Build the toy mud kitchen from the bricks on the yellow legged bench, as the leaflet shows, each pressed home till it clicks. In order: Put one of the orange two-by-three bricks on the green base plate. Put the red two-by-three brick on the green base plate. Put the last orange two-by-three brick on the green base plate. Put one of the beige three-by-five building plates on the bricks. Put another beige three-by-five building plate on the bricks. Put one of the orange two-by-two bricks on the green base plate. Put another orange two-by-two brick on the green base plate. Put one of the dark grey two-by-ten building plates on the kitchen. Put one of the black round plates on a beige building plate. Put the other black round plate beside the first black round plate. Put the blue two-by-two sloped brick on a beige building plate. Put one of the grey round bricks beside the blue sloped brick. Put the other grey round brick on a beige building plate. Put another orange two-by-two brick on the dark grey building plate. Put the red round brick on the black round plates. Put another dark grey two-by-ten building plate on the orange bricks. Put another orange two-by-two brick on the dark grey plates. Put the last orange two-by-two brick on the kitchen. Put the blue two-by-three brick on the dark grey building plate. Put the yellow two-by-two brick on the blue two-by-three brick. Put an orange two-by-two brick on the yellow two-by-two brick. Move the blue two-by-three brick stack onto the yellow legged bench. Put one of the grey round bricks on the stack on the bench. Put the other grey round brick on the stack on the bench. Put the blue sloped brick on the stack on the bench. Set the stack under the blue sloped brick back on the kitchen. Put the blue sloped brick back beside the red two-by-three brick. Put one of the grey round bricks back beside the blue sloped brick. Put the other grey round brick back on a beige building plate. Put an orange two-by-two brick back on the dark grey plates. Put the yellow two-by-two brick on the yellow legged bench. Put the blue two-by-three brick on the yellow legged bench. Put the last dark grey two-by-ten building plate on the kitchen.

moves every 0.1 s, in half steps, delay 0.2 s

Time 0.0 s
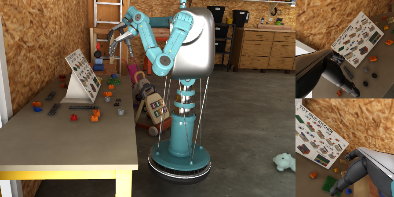C518 R448544698500600500401500511096t515488623i521606624m504606625e493513765 L466554607500600500599500490096t515512623i521394624m504394625e521558565

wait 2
R503504497497500497500
R508508492491500494500
R513512487486498490500e504506507
R519514482481498485500e506506510
R524516475476498480500e507510512
R532516469471498477500e507514512
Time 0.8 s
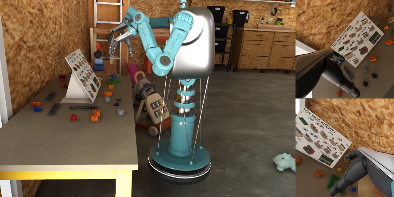C518 R450546696505600493401506510096t515488623i521606624m504606625e494514765 L466554607500600500599500490096t515512623i521394624m504394625e521557565

R539516464463500473500e510518517
R544510461458502468500e514520520
R549500458453504462500e516522520
R552490455447508457500e517524523
R554478455442512451500e521526525
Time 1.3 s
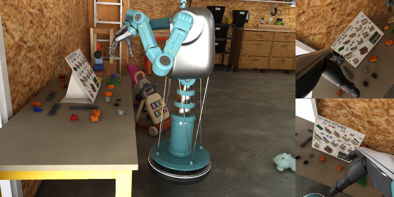C518 R461549686529588462406533503096t515488623i521606624m504606625e496518769 L466554607500600500599500490096t515512623i521394624m504394625e521558565

R549462456438514448500e523526526
R544444461435518444500e527526527
R534428469433524437500e528528527
R519414480432528431500e530528528
R501406496431530426500e532528528
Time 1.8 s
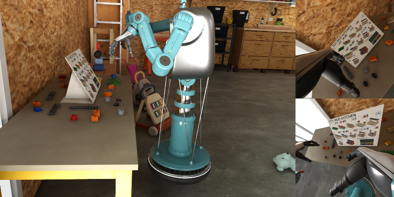C518 R475537673551535421429569486096t515488623i521606624m504606625e501524775 L466554607500600500599500490096t515512623i521394624m504394625e521558565

R480398514428534421500e536526529
R459400534430536416500e540526530
R438410553430538412500e541524528
R417426573429540407500e543522529
R402446592430542405500e545520529
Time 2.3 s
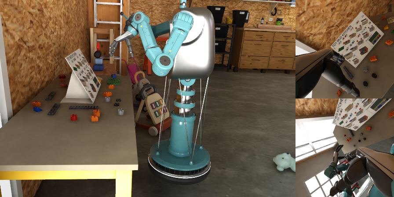C518 R469509675518452414477583449096t515488623i521606624m504606625e510531783 L466554607500600500599500490096t515512623i521394624m504394625e521558565

R394470611433542402500e545518527
R391494624430542397500e543512527
R390508634427544392500
R400514635423542391500
R423510626419540399500
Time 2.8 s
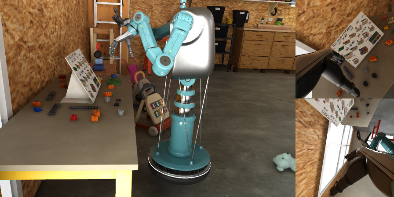C518 R440499705434434465508539409096t515488623i521606624m504606625e521535790 L466554607500600500599500490096t515512623i521394624m504394625e521558565

R445508612419538409500e508474516
R466508599417536417500e505468515
R485510589417536425500e505468514
R502518579418536429500e505470514
R517522568421538434500e505472512
